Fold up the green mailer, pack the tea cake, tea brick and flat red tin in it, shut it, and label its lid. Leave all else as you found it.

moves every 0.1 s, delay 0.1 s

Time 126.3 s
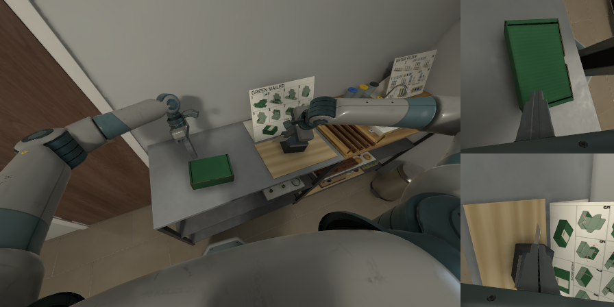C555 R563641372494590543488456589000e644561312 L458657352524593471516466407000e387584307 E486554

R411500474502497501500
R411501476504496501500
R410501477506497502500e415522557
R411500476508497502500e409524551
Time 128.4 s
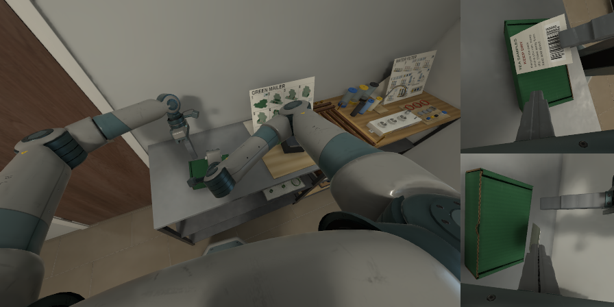C555 R481647346483564575486423563000e557593349 L459657352524593471516467407000e387584307 E486554

hold
hold
hold
R502507495
R503516492
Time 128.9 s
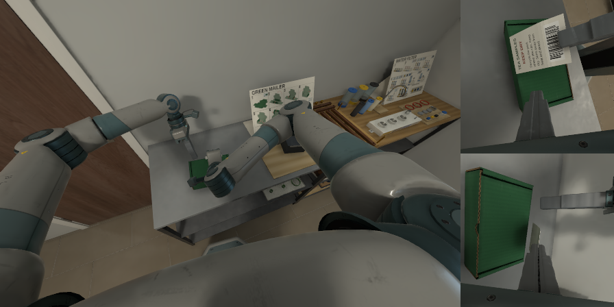C555 R482647346483564575486423563000e558593349 L459657352524593471516467407000e387584307 E486554

R504521487
R504523484 L502500499
R504522484 L511502501
R504523484 L522506503e520502511
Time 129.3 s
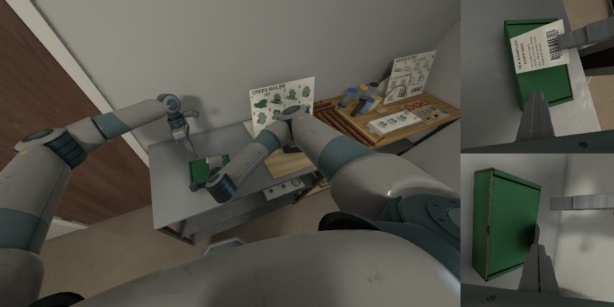C555 R482652343483564575486423563000e557598347 L459657352524593471516467407000e387584307 E486554

R503524487 L537510506
R503524489e499514493 L548514508500501501500
R503521491e499510495 L553516509
R502516494 L551517509
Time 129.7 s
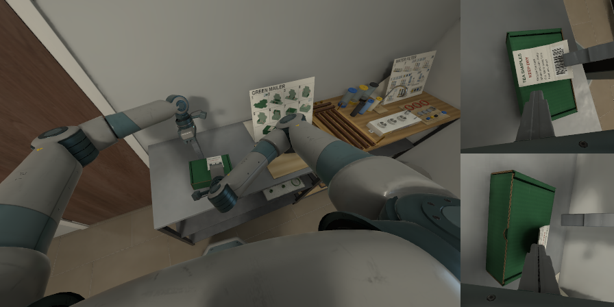C555 R483660339483564575486423563000e557604344 L468660354524592471516466407000e395585311 E486554

R501510496 L537516506
L522516503
L509515500
L503514499
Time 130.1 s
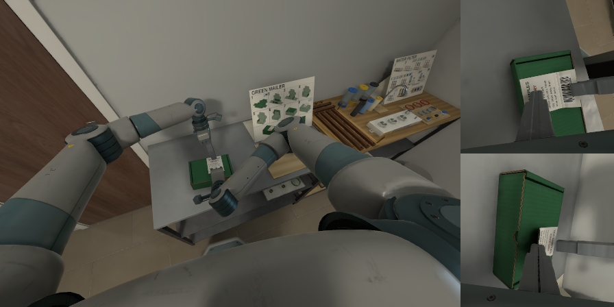C555 R483665338483564575486423563000e556606343 L481666356523593470516466407000e407589315 E486554

R499496500 L501510499
R499494502500500500514
R499494503
hold
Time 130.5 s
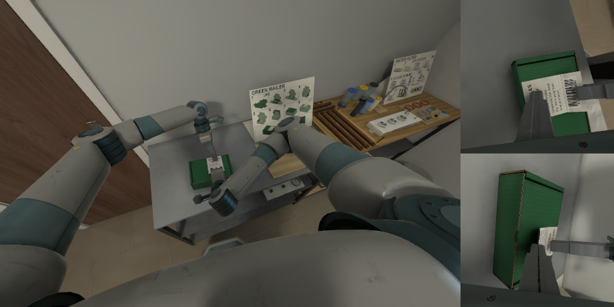C555 R484664338483564575486423563005e556605344 L482669357523593471516466407000e409591315 E486554

hold
R500498499
R502494492
R504490485
